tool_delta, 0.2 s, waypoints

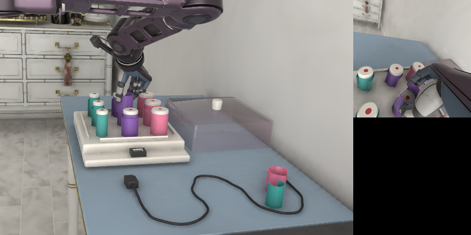R -108 304 1119, -25 96 14, 49 1 87, 35, tips 12 14 104, 20 61 105, 5 62 105, -8 36 47, -18 35 43. Base. Camera 418, 2 30 95, 100 -7 0

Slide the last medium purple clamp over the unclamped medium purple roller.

R490499531500500500485t501518496i499492498m500492498r500499501l500499501 B500500500
